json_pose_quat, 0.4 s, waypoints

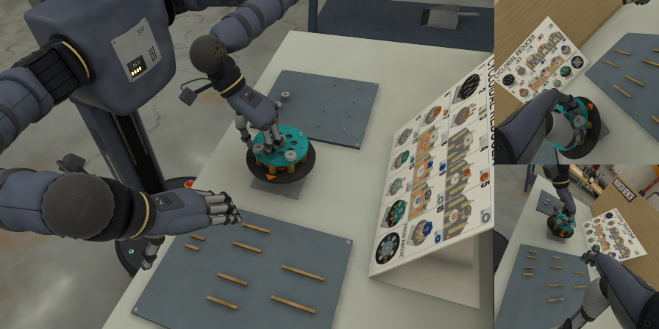R 539 -361 192, 0 0 -100, 34 94 0, 96, tips 15 -26 115, 21 119 115, 4 121 117, -12 121 113, -28 117 92. L 493 -71 115, 0 0 -100, -100 0 0, 25, tips 15 -27 124, 24 -67 125, 6 -67 125, -10 -41 66, -22 -40 59. Base. Camera 830 -571 707, -41 55 -73, 85 51 -9
{"right": {"position": [0.539, -0.361, 0.192], "rotation": [0.001, 0.174, 0.985, 0.000], "gripper": 0.096, "thumb": [0.015, -0.026, 0.115], "index": [0.021, 0.119, 0.115], "middle": [0.004, 0.121, 0.117], "ring": [-0.012, 0.121, 0.113], "little": [-0.028, 0.117, 0.092]}, "left": {"position": [0.493, -0.071, 0.115], "rotation": [0.000, -0.706, 0.708, -0.002], "gripper": 0.025, "thumb": [0.015, -0.027, 0.124], "index": [0.024, -0.067, 0.125], "middle": [0.006, -0.067, 0.125], "ring": [-0.010, -0.041, 0.066], "little": [-0.022, -0.040, 0.059]}, "base": [0.000, 0.000, 0.000]}

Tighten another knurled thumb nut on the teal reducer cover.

{"right": {"rotation": [-0.001, 0.179, 0.984, 0.001], "middle": [0.004, 0.120, 0.117], "little": [-0.028, 0.118, 0.091]}, "left": {"position": [0.492, -0.070, 0.115], "rotation": [0.004, -0.798, 0.603, 0.000], "gripper": 0.006, "thumb": [0.015, -0.029, 0.124], "index": [0.024, -0.061, 0.125], "middle": [0.006, -0.061, 0.125], "ring": [-0.010, -0.041, 0.065]}}
